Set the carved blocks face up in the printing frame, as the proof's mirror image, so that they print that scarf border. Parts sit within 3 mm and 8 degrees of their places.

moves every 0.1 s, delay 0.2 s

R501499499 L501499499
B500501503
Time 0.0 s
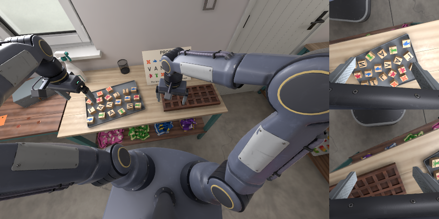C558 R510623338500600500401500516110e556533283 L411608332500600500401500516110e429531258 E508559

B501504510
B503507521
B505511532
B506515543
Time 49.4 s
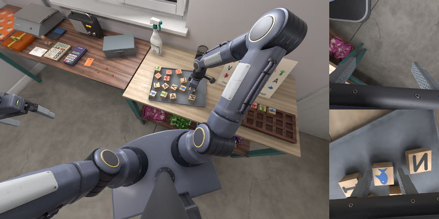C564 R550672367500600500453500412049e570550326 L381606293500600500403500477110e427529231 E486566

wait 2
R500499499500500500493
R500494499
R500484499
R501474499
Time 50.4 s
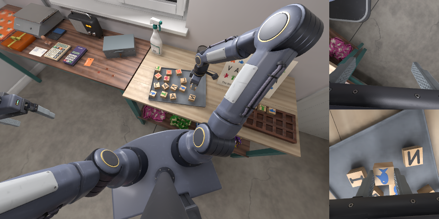C564 R551661367500600500453500412036e572545318 L381606293500600500403500477110e427529231 E486566

R546494483
R553498480500499500500
R559500477500499499500
R562500477
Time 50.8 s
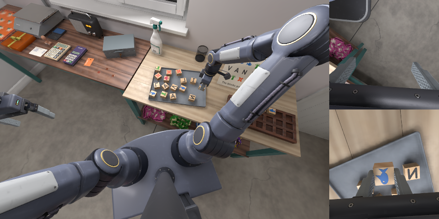C564 R565658361499600500454500411036e576542311 L381606293500600500403500477110e426529231 E486566

R562500477500499500500
R563499477500498500500
R562499477
R561499477
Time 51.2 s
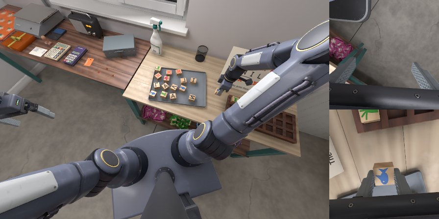C564 R589659352499600500455500411036e582541302 L381606293500600500403500477110e426529232 E486566

R562500476500499499500
R562500476500498499500
R562500477
R562499477500499500500
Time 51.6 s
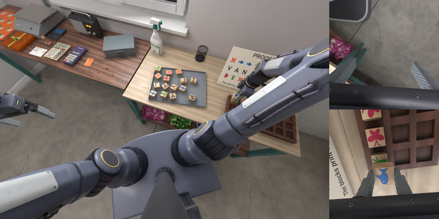C564 R617659341500600500457500410036e589542296 L381606293500600500403500477110e426529232 E486566

R561499477500498500500e523515493
R561499477
R562500477
R561500477500499499500
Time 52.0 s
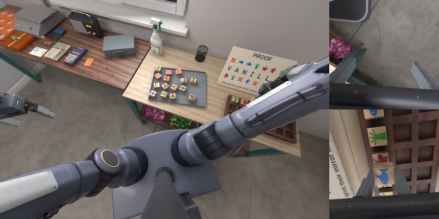C564 R642659331499600500459500409036e597548294 L381606293500600500403500477110e426529232 E486566

R561500477
R557500479500498499500
R547503482
R533506488
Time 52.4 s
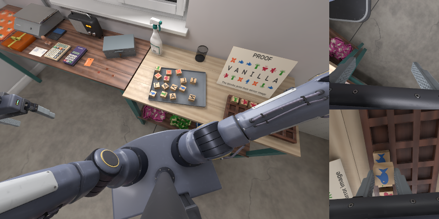C564 R664659323500600500460500408036e605556292 L381606293500600500403500477110e426529232 E486566

R522508492
R511507496
R504503498
hold
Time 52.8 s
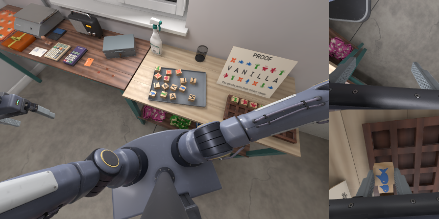C564 R677662318500600500461500408036e613566291 L381606293500600500403500477110e426529232 E486566

hold
hold
R500505500
R500511500
R499513500
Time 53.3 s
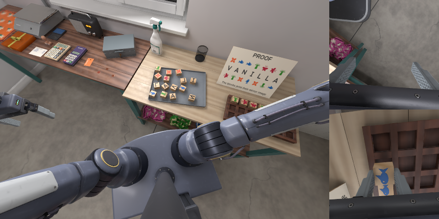C564 R677663318500600500461500408036e614567291 L381606293500600500403500477110e426529232 E486566

R499510499
R499509499
R499509499
R499507500
